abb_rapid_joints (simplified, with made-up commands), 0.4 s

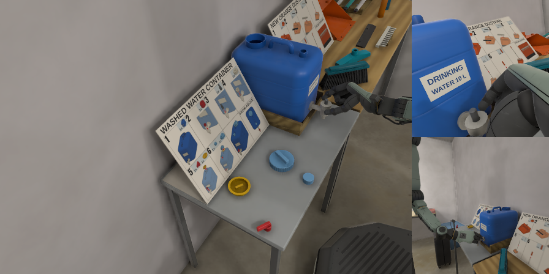R joints 39 -10 62 106 -38 -66, 488 -92 93, 64 52 -57, 71 -68 18, 30, tips 19 22 149, 19 90 150, 8 52 87, -14 49 77. Torso joints 834. Camera -21 787 935, 59 -38 -71, -62 -77 -10
MoveAbsJ [39.1,-9.7,62.5,105.6,-38.0,-66.1], v10, fine, tool0;
g_MoveTo 30.1;
Set_thumb [19.4,21.8,148.5];
Set_index [19.3,89.6,150.0];
Set_middle [8.3,52.4,86.6];
Set_ring [-13.7,48.7,77.2];
Set_torso [833.8];

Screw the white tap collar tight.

MoveAbsJ [44.3,-4.7,58.1,93.2,-49.8,-62.5], v150, fine, tool0;
g_MoveTo 29.3;
Set_thumb [19.4,22.1,148.5];
Set_index [19.2,88.9,150.0];
Set_middle [8.3,52.6,88.6];
Set_ring [-13.8,48.5,79.1];
